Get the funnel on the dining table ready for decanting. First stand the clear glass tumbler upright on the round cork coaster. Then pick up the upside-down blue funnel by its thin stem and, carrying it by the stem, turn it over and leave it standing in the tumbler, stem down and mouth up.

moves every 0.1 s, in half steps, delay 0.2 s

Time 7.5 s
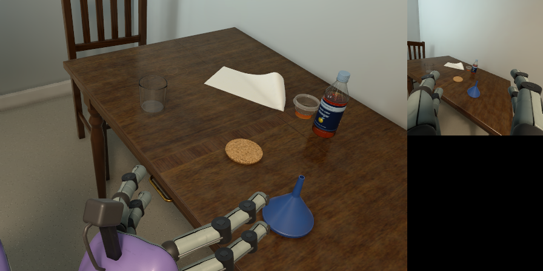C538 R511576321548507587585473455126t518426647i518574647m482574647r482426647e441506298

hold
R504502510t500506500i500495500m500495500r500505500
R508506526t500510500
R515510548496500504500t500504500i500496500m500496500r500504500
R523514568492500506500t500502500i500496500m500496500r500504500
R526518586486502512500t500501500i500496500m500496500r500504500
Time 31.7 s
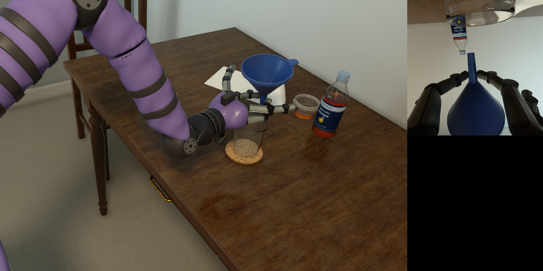C538 R551614444572489568431498572012t517482646i518510646m482593635r482409637e462550393

R498506502
hold
hold
R500512500
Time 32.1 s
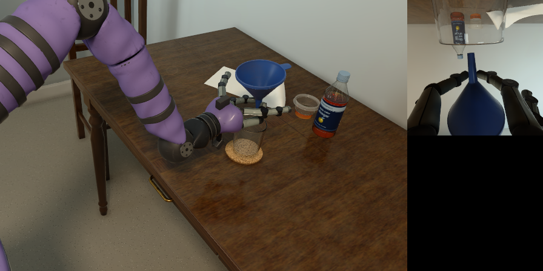C538 R550619447573489568432500573012t517482646i518510646m482593635r482409637e462555395

R500526502
R502532502
R500534500
R500530500500498500500
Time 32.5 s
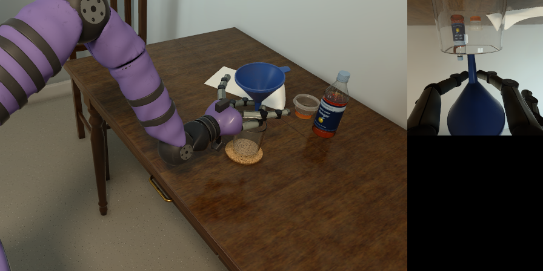C538 R550622447573489568432500573012t517482646i518510646m482593635r482409637e463557396

R500526502
R500514500
hold
hold
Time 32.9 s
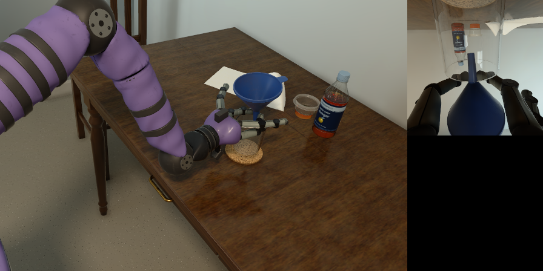C538 R550629447572489569431500572012t517482646i518510646m482593635r482409637e464563397

Rt500489500i500507499m500502499r500497498
Rt500482501i500506499r500495497
Rt500481501i500506499m500502499
R500500500t500481500i500508500m500502499r500496498
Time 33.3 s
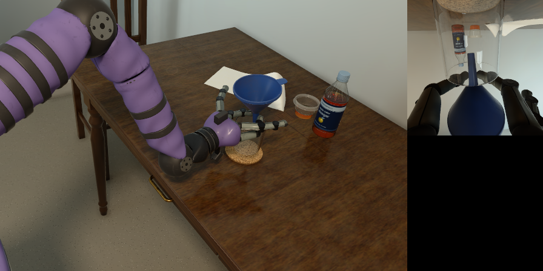C538 R550629447572489569431500572015t517480645i518511645m482594635r482408636e465564398

Rt500489499i500510501m500502499r500497498
Rt500497499i500511501m500503498r500498498
Rt500502500i500511501
Rt500503500i500511500
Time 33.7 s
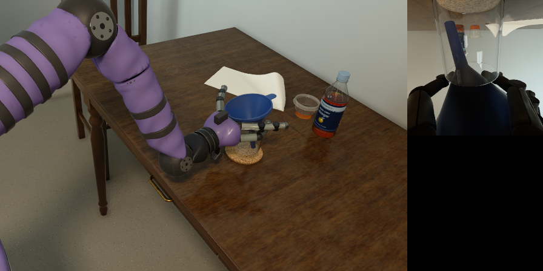C538 R550630447572489569431500572048t517456646i518521645m482597633r482402633e465564398

Rt500503500i500509500
Rt500503499
Rt500503499
hold
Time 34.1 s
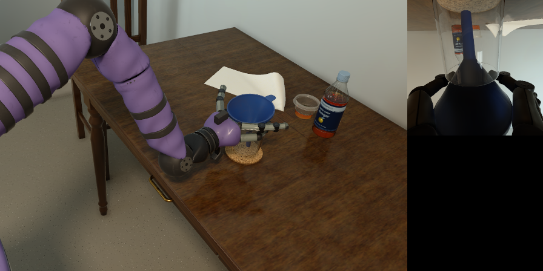C538 R550630447572489569431500572059t517459646i518534646m482599632r482401632e465564398

hold
Rt500501500
Rt501487501i500510501
Ri500511501
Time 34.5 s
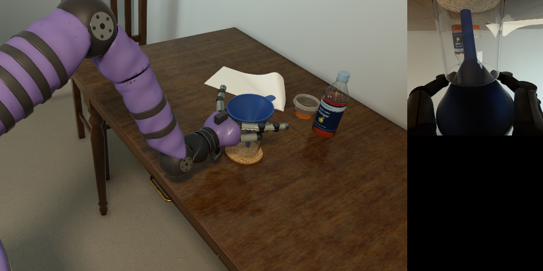C538 R550630447572489569431500572059t517461645i518536646m482599632r482401632e465564398

Rt501490501
Ri500504500
hold
hold
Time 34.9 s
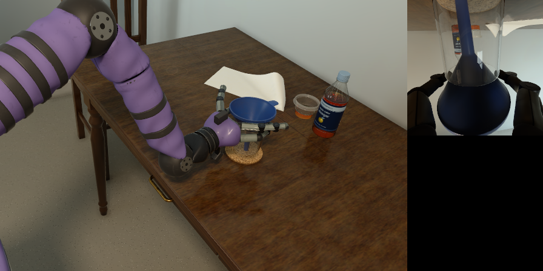C538 R550630447572489569431500572081t518449646i518546647m482599632r482401632e465564398

Rt500501500
hold
Rt500501499
Rt500501499
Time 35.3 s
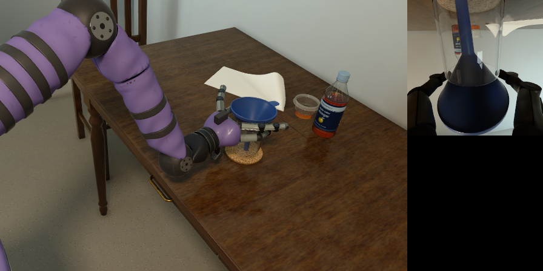C538 R550630447572489569431500572082t519449646i518547647m482599632r482401632e465564398

hold
Rt500501500
hold
Rt500490502i500510500
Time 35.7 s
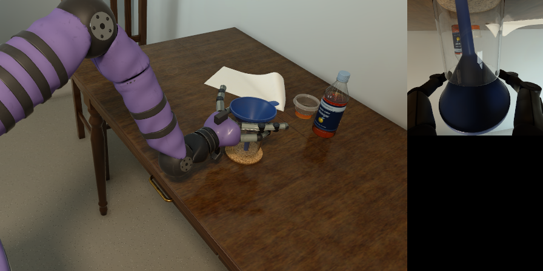C538 R550630447572489569431500572081t519450645i518547647m482599632r482401632e465564398

Rt500492503i500509500
Rt500492502i500508500
Rt500491500i500506500
Rt500488499i500506500
Rt500487498i500505500
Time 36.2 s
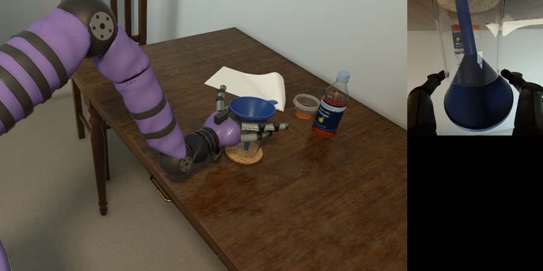C538 R550630447572489569431500572100t519440648i518556647m482599632r482401632e465564398

Rt500490498i500505500
Ri500505500
Ri500505500
Ri500505499
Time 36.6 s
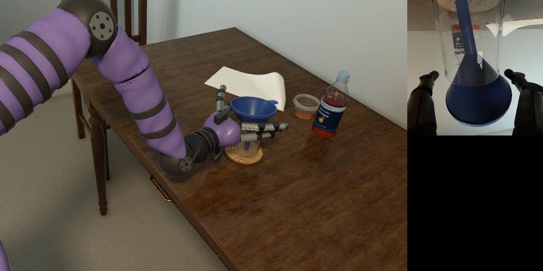C538 R550630447572489569431500572123t519425646i518563647m482599632r482401632e465564398

Ri500503500
hold
Ri500501500
R498500498
R488498490
R476498480
R465500467
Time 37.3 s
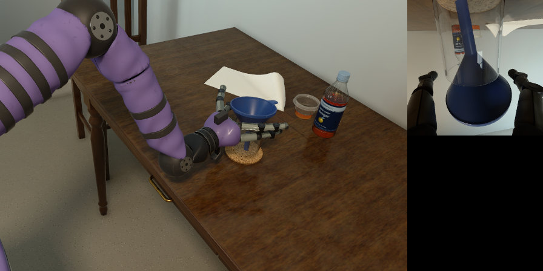C538 R550630447572489569431500572126t519423645i518569647m482599632r482401632e465564398

R457500459
R455492457
R455484457
R461472461
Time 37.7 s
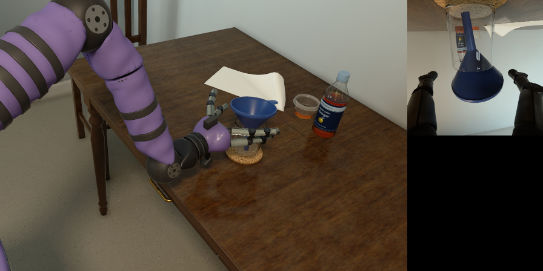C538 R544630442572489568431500573126t519423645i518569647m482599632r482401632e462561398

R467460469
R474460478500500500500
R484470484
R494482492
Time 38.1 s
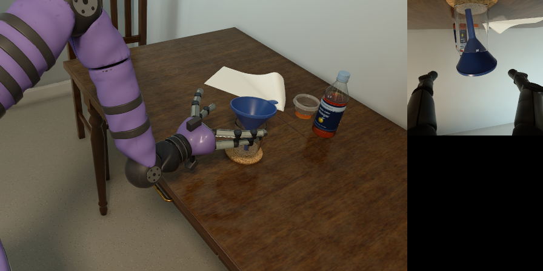C538 R534624432572489569431500572126t519423645i518569647m482599632r482401632e459553396

R498494498
hold
hold
hold
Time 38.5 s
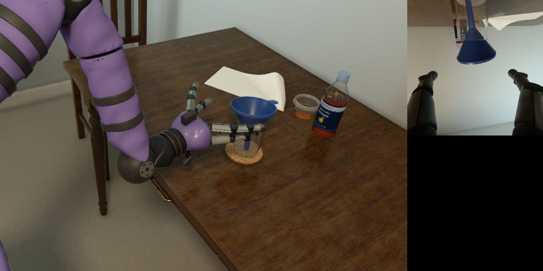C538 R532619430572490568431500573126t519423645i518569647m482599632r482401632e457549395

hold
hold
hold
hold
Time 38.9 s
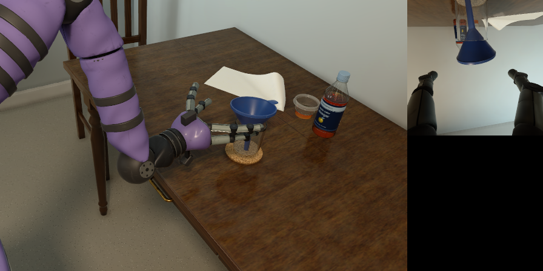C538 R532620430572490568431500573126t519423645i518569647m482599632r482401632e457549395

hold
hold
hold
hold
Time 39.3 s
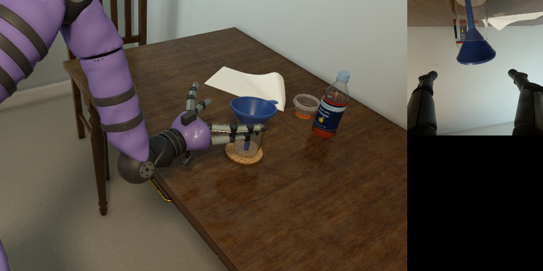C538 R532620430572490568431500573126t519423645i518569647m482599632r482401632e457549395

done
